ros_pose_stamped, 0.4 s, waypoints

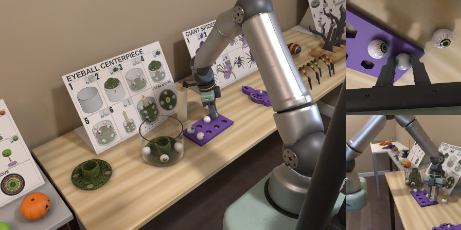R 501 -161 29, -19 -17 -97, 67 -74 0, 27. Base. Camera -196 608 788, 63 -50 -60, -64 -76 -4
pose: {position: {x: 0.5005, y: -0.1605, z: 0.0293}, orientation: {x: 0.926, y: 0.354, z: -0.122, w: 0.048}}
gripper: {position: 0.0270}
base: {forward: 0.0000, left: 0.0000, turn_left: 0.000}

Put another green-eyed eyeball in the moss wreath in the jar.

pose: {position: {x: 0.5006, y: -0.1606, z: 0.0464}, orientation: {x: 0.878, y: 0.464, z: -0.114, w: -0.005}}
gripper: {position: 0.0000}
base: {forward: 0.0001, left: 0.0001, turn_left: 0.000}
